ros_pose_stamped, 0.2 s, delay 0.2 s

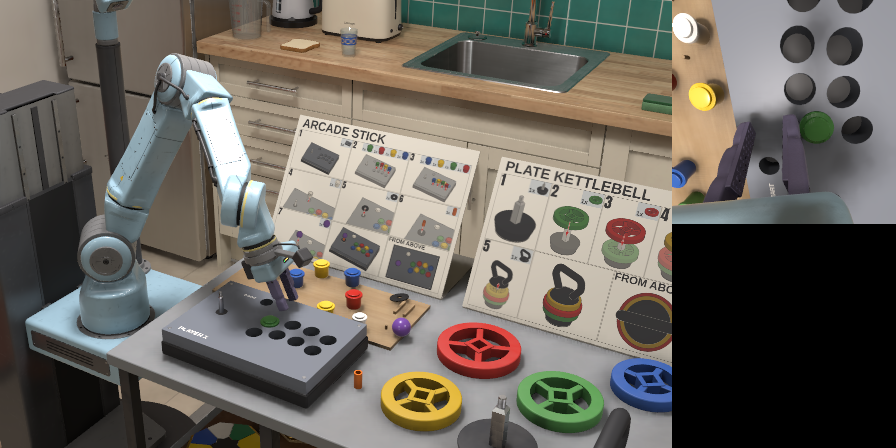R 546 -64 85, 38 4 -93, 10 -99 0, 28. Camera 1314 -1195 912, -45 77 -44, 86 51 1
pose: {position: {x: 0.5460, y: -0.0642, z: 0.0854}, orientation: {x: -0.980, y: -0.051, z: -0.192, w: 0.010}}
gripper: {position: 0.0280}

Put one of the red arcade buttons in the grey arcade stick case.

pose: {position: {x: 0.5680, y: 0.0263, z: 0.0956}, orientation: {x: -0.966, y: -0.153, z: -0.205, w: 0.032}}
gripper: {position: 0.0411}
